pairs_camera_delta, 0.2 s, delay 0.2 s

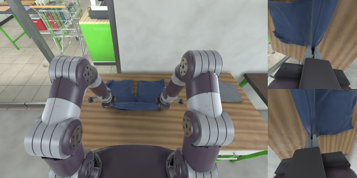R 182 108 807, -1 40 92, 0 -92 40, 5. L -159 99 806, -1 38 92, 0 92 -38, 11. Base. Head 0 52. Camera 1049, 0 -62 -79

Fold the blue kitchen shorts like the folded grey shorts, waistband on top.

R: position x=+0 y=+84 z=-1 rotation rx=-6.4 ry=+0.3 rz=-0.2 grip=-1 | L: position x=+0 y=+85 z=-1 rotation rx=-6.6 ry=+0.0 rz=+0.0 grip=-5 | base forward=+0 left=+0 turn_left=+0.0
